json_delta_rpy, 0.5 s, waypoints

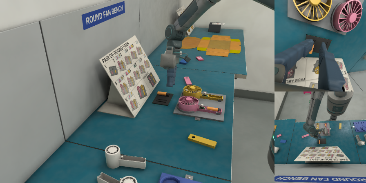R 634 -205 77, -4 30 -95, -14 94 30, 22. Base. Camera 260 798 594, 43 -77 -46, -88 -47 -3

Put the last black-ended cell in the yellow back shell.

{"arm": {"position": {"x": 34.3, "y": -8.8, "z": -26.0}, "rotation": {"roll": 0.2, "pitch": -0.3, "yaw": -0.3}}, "base": {"forward": 0.1, "left": 0.2, "turn_left": 0.0}}
